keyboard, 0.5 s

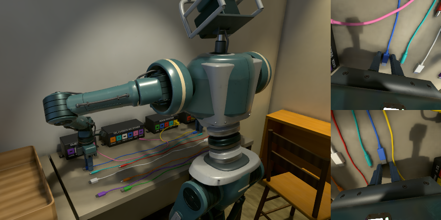R 209 595 1284, 1 100 0, -60 0 80, 21. L -338 597 890, 0 100 0, 59 0 -81, 27. Base. Camera 609, 0 34 94, 100 -1 0

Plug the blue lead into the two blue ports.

R> a28 s21
